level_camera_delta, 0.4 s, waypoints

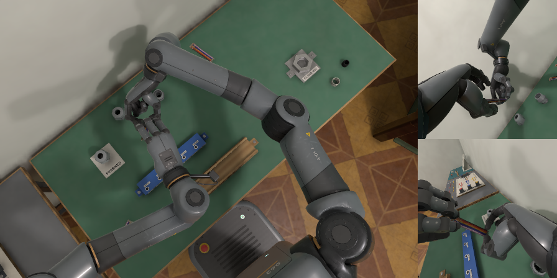R -186 886 211, 18 65 -74, -98 17 -9, 5, tips 17 30 108, 25 58 109, 6 45 63, -14 42 57. L -151 817 162, -50 72 48, 22 64 -73, 47, tips 17 -15 124, 26 -79 125, 6 -79 124, -15 -79 121. Camera 1057, -1 98 18, 100 1 0

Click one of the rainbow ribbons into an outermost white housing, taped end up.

R500500500500500500495t501506498i500494497m500500500r500499501 L487522514500500500499t500500500i500500501m500500500r500500500
